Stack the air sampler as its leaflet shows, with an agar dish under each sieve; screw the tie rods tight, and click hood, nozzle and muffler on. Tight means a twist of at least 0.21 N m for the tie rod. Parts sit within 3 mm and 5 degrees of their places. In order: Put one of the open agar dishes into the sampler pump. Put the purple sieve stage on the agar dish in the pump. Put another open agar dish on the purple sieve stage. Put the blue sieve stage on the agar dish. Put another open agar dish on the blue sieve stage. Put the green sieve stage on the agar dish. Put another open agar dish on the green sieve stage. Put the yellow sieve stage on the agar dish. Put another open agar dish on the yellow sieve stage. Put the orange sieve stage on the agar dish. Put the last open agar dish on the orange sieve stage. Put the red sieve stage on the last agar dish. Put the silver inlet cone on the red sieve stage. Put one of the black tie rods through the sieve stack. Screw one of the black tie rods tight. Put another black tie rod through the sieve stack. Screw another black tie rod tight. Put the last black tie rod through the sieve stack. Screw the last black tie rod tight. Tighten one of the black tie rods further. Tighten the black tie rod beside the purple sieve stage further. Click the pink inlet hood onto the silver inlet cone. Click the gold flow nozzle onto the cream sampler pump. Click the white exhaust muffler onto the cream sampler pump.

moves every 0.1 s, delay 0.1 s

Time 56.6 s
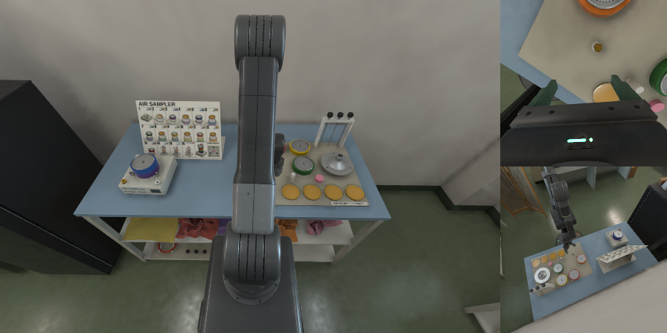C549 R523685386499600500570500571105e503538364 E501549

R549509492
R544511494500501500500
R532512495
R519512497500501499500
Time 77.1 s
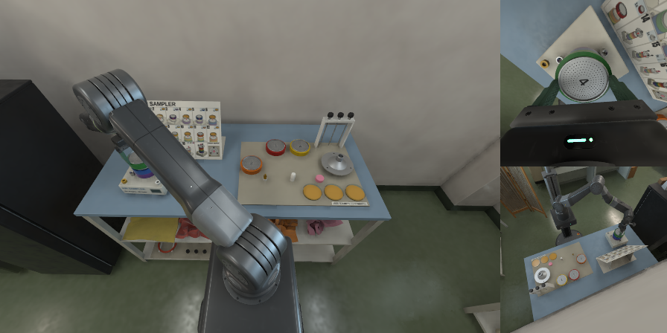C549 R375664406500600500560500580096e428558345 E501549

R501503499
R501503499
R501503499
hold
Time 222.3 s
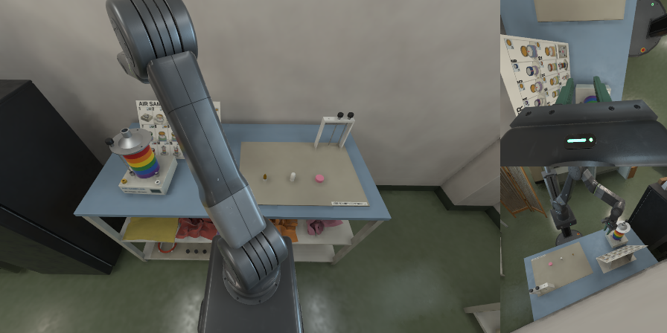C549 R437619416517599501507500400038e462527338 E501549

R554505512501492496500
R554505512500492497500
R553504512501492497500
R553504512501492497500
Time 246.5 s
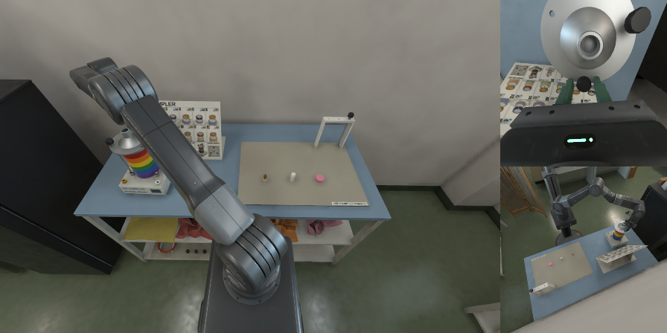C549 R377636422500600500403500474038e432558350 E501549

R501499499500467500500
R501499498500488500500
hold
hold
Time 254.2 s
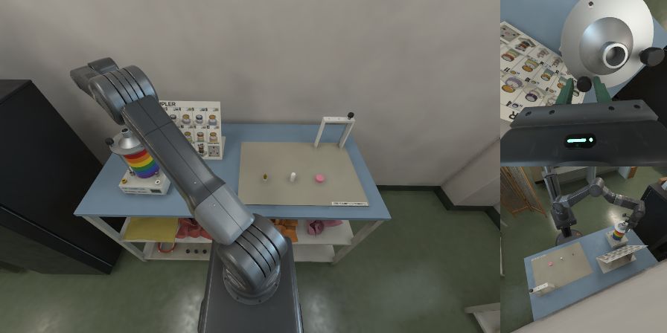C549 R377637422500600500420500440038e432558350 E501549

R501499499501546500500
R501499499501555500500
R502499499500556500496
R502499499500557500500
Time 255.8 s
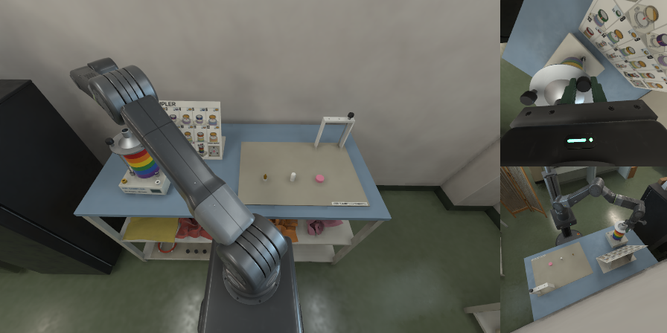C549 R377637422500600500577500564027e432558350 E501549

R502499499500557500500
R502499499500557500500
R502499499500556500500
R502499499500556500500
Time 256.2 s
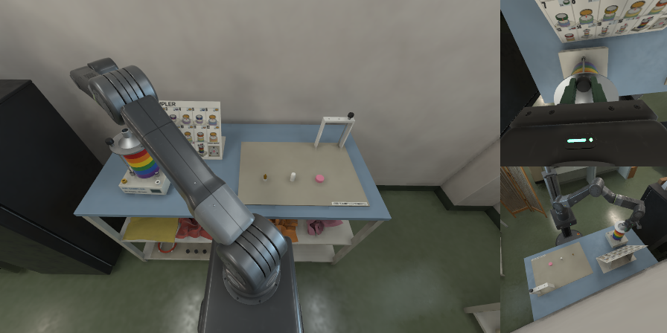C549 R377637422500600500599500484027e432558350 E501549

R502498499500557500500
R502499499500557500500
R502499499500557500500
R502499499500557500500
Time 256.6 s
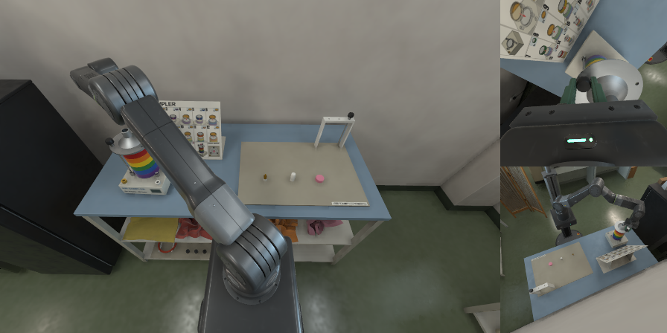C549 R377637422500600500554500416027e432558350 E501549

R502499499500557500500
R502499499500557500500
R501498499500553500500
R501498499500533500500
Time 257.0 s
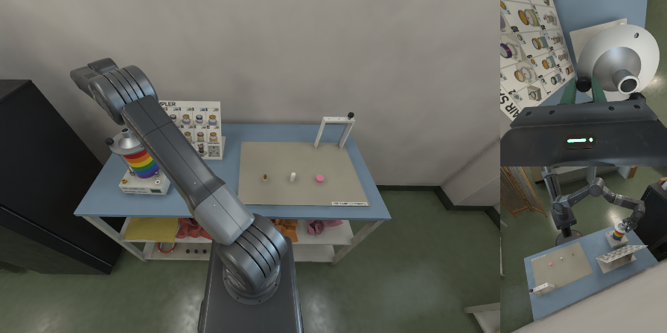C549 R377637422500600500473500404027e432558350 E501549

R502498499500512500500
hold
hold
R502498499500498500515
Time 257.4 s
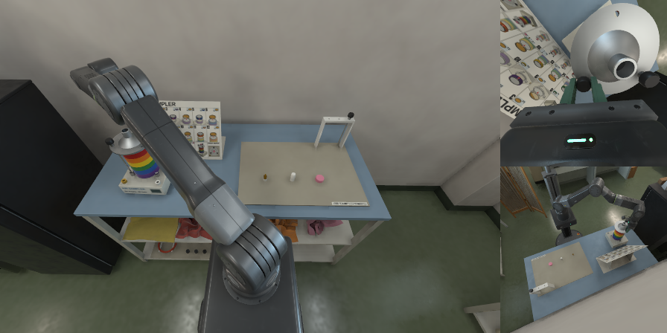C549 R377637422500600500446500416027e432558350 E501549

R502498499500492500511
R502498499500473500500
R502498499500454500500
R501498499500445500500
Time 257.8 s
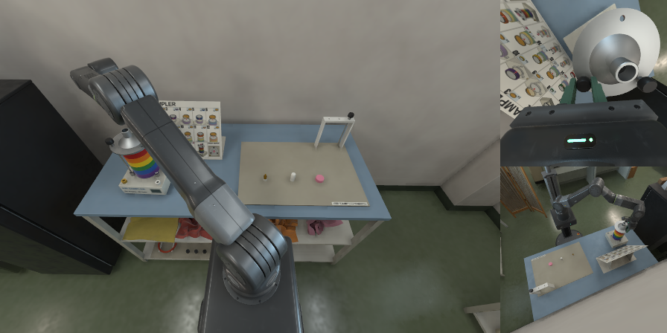C549 R377637422500600500461500408028e432558350 E501549

R500499499500443500500
R500500499500443500500
R501499498500443500500
R502499498500443500500
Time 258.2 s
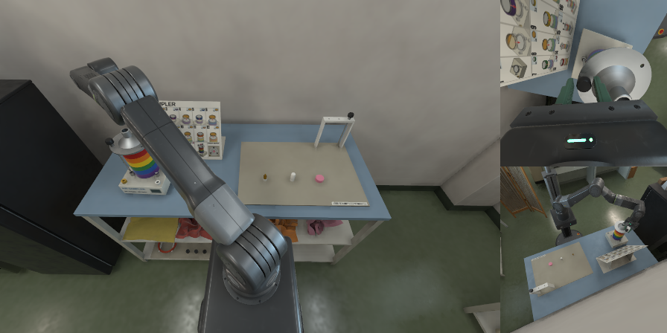C549 R377637423500600500542500409038e432558350 E501549

R501499499500444500500
R501499499500444500500
R501499499500443500500
R501498499500443500500
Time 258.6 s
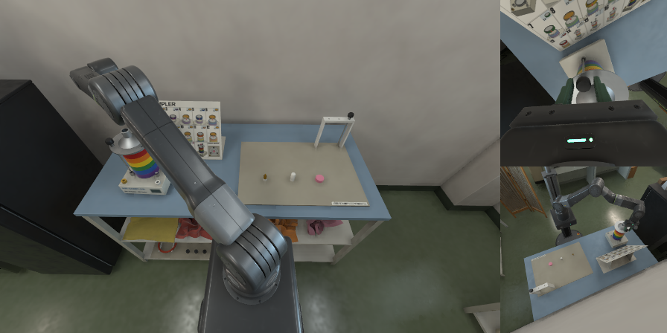C549 R377637422500600500596500471038e432558350 E501549

R501499499500443500500
R501499499500444500500
R501499499500444500500
R501499499500443500500
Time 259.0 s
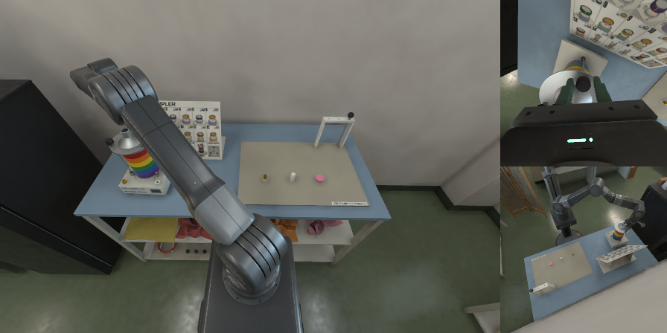C549 R377637422500600500585500552038e432558350 E501549

R501499499500443500500
R501499499500443500500
R502499499500443500500
R502499499500444500500
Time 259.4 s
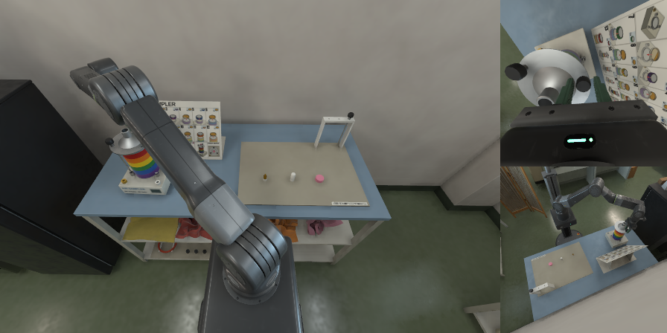C549 R377637422500600500517500598038e432558350 E501549

R501498499500444500500
R501498498500443500500
R501499498500443500500
R501499499500443500500
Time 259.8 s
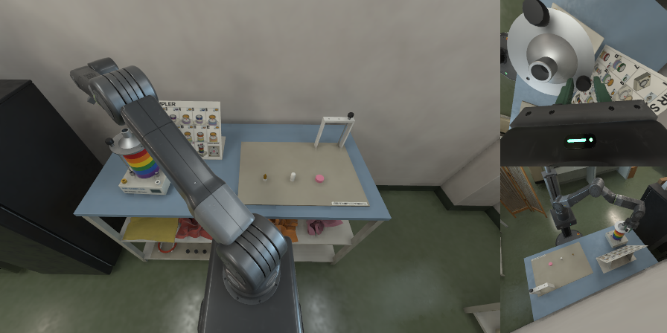C549 R377637422500600500438500579038e432558350 E501549

R501499499500444501500
R501499499500444501500
R501499499501443500500
R501499499501443500500
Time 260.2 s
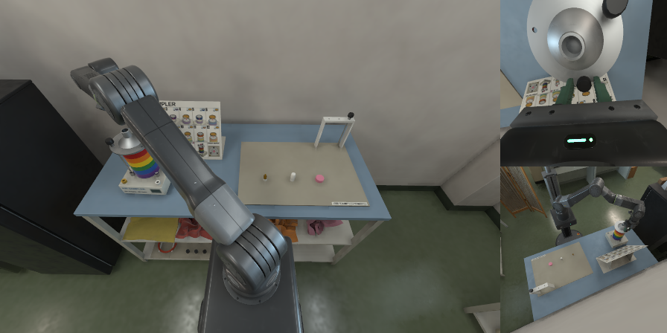C549 R377637422500600500400500507038e432558350 E501549

R501498499500447500500
R501498499500467500500
R501499499500488500500
hold
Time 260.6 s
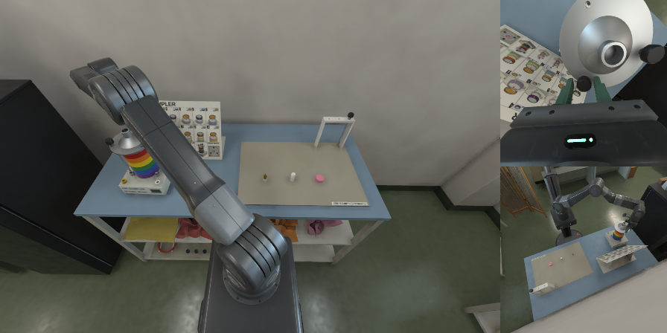C549 R377637422500600500420500440038e432558350 E501549

hold
R501499499500502500486
R501499499500508500500
R501499499500526501500
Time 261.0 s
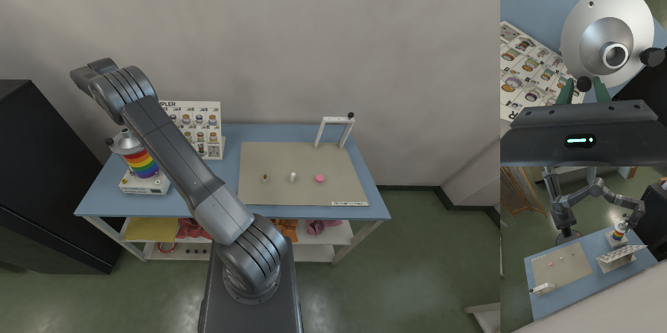C549 R377637422500600500420500440038e432558350 E501549

R501499498500545501500
R501499499500555500500
R502498499500557499500
R502498499500557500500
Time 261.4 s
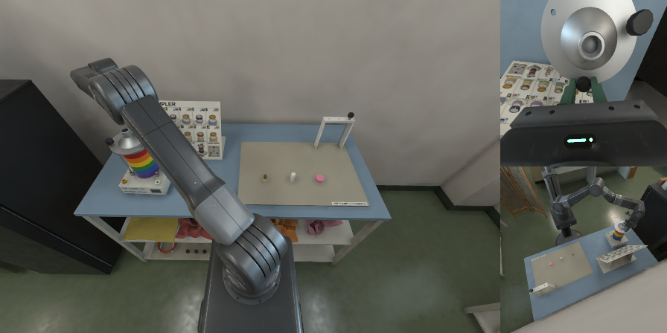C549 R377637422500600500400500492027e432558350 E501549

R502499499500556500496
R502499499500556500500
R502499499500557500500
R502499499500557500500
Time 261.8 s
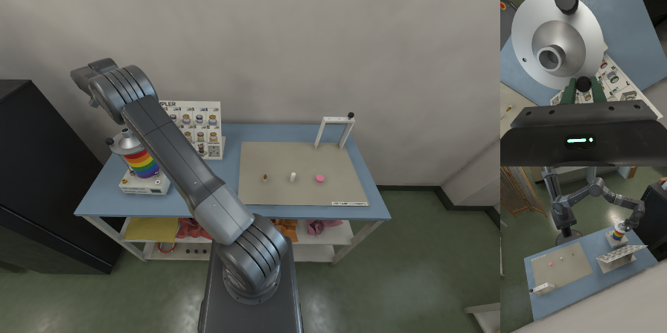C549 R377637422500600500428500569027e432558350 E501549

R502499499500557500500
R502499499500557500500
R502499499500557500500
R502499499500557500500
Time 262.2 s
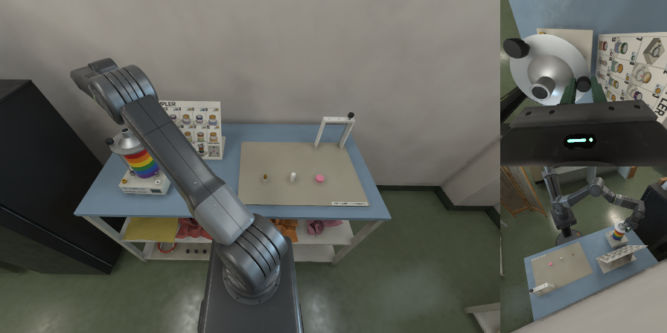C549 R377637422500600500504500600027e432558350 E501549

R502499499500557500500
R502499499500556500500
R502499499499556500500
R502499499499557500500
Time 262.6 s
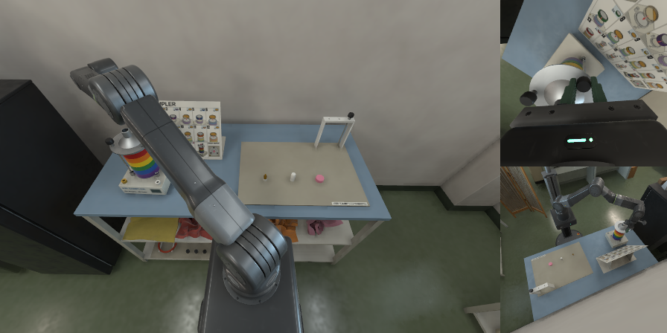C549 R377637422500600501577500564027e432558350 E501549

R502499499500557500500
R502499499500557500500
R502499499500557500500
R502499499500557500500
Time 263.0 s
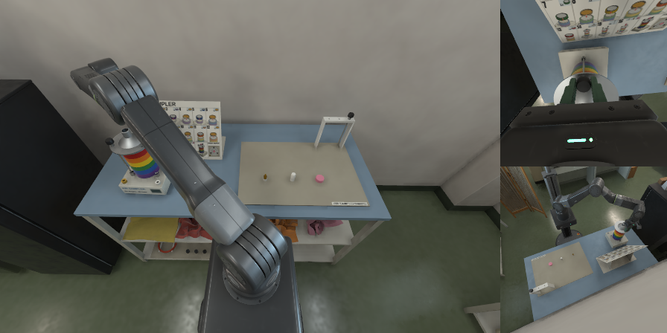C549 R377637422500600500599500485027e432558350 E501549

R502499499500557500500
R502499499500557500500
R502499499500556500500
R502499499500556500500
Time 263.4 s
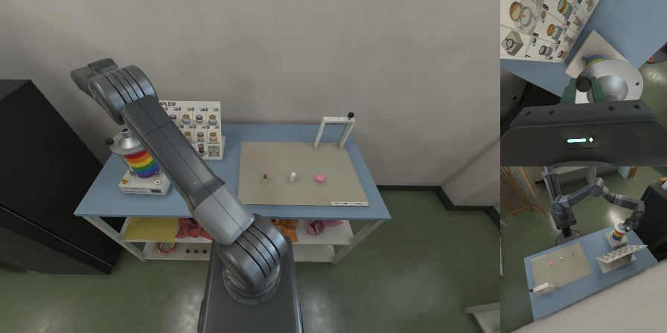C549 R377637422500600500554500416027e432558350 E501549

R501499499500557500500
R501499499500557500500
R501499499500553500500
R502498499500533500500
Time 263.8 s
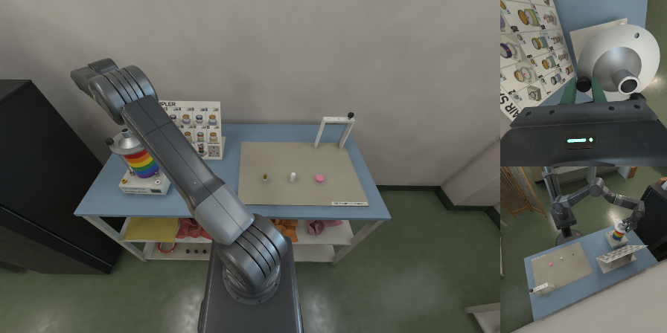C549 R377637422500600500473500404027e432558350 E501549

R502498499500512500500
hold
hold
R501498499500500500514
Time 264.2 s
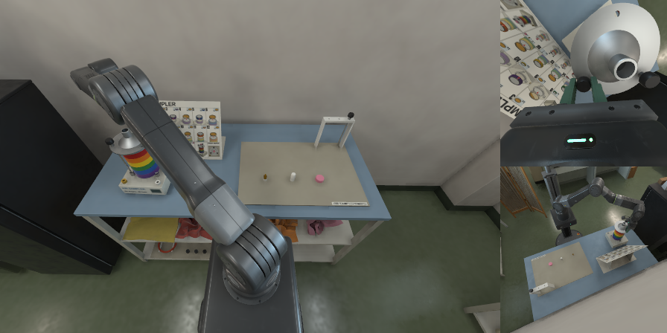C549 R377637422500600500446500416027e432558350 E501549

R501498499500500500511
hold
hold
hold
hold
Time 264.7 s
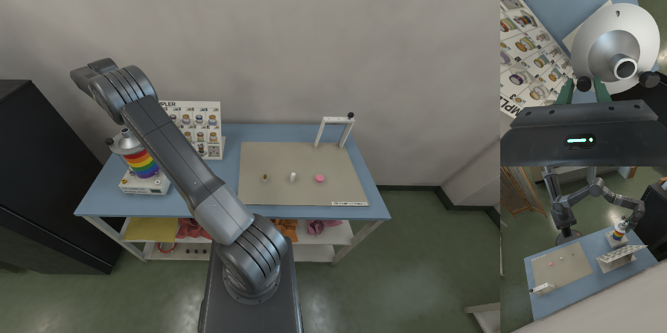C549 R377637422500600500446500416038e432558350 E501549

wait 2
R502488499
R505477499500499500500
R516468500499496499500
R530467503498492497500
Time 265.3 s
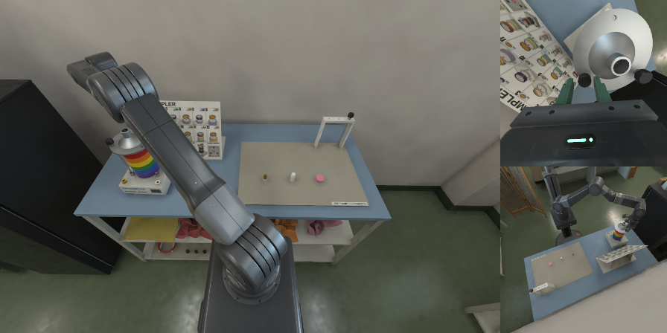C549 R378631422500600500447500415038e433556350 E501549

R544475505498491497500
R553488506498490497500
R556496507499490496500
R556501507499490496500
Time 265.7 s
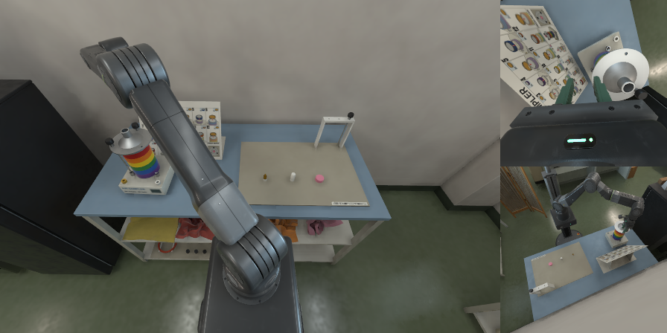C549 R397622425505600498460500408038e442547349 E501549

R557503506499490496500
R557503507499490496500
R557502507499490496500
R556503507499490496500
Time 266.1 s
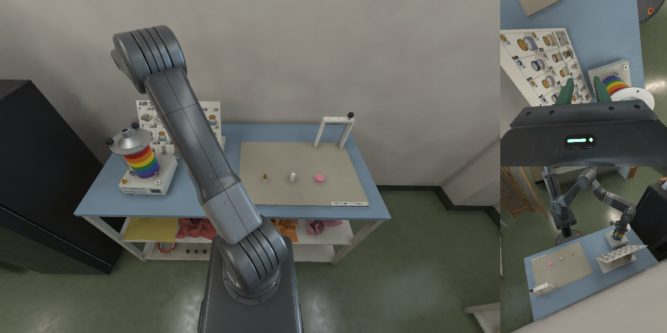C549 R421624429511599497474500403038e452540350 E501549

R556503507499491496500
R556503507499491496500
R557502508500490497500
R557503507500490496500
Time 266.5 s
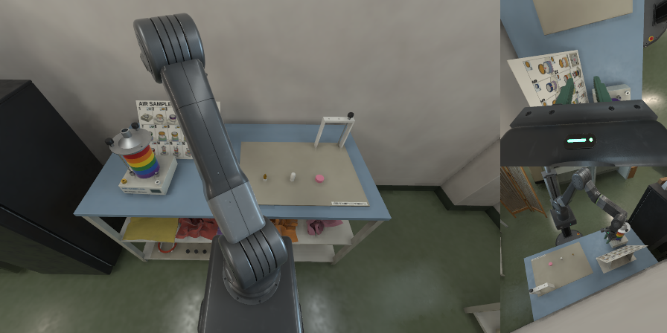C549 R445626432516599498488500401038e462536351 E501549

R556503507500490496500
R555503507500490496500
R557503508501490496500
R557503508501490496500
